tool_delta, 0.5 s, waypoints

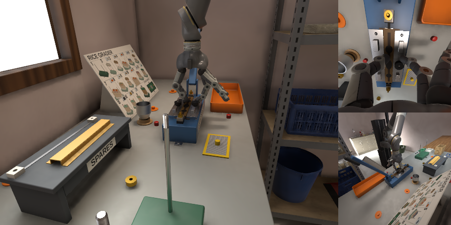R 77 259 750, 0 100 0, 97 0 -23, 26, tips 0 -25 176, 30 123 159, 0 24 178, -30 124 157. Base. Camera 356, -2 39 92, 100 4 0

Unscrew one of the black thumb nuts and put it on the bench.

R471528500500501500499t500500500i500503497m500499500r500500501 B500500500
